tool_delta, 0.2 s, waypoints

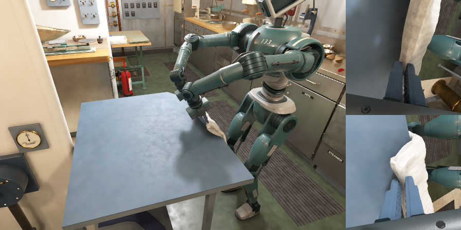R 113 589 1088, 45 88 13, 85 -47 25, 8. L 165 589 898, 44 89 14, 85 -46 25, 5. Base. Camera 1490, 0 52 85, 100 0 0

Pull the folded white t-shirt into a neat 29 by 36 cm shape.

R501467493503500500501 L500467493503500500497 B500500500
